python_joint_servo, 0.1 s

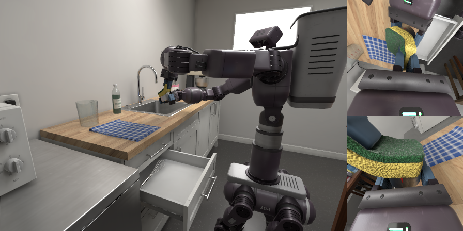R joints 58 19 -49 70 -42 40 -65, 644 135 441, 0 100 0, 94 0 -34, 62. L joints 84 51 -65 98 82 -90 -26, 632 129 522, 19 1 -98, -98 -1 -19, 10. Torso joints 267. Camera 110 1136 643, 41 -87 -26, -90 -43 1
right.servo_j([1.005, 0.338, -0.856, 1.230, -0.733, 0.699, -1.137])
right.gripper.move(0.062)
left.servo_j([1.470, 0.898, -1.138, 1.714, 1.432, -1.578, -0.445])
left.gripper.move(0.010)
torso.move(0.267)

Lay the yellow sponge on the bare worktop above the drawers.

right.servo_j([1.005, 0.337, -0.856, 1.227, -0.733, 0.701, -1.139])
right.gripper.move(0.077)
left.servo_j([1.479, 0.901, -1.131, 1.714, 1.441, -1.588, -0.447])
left.gripper.move(0.006)
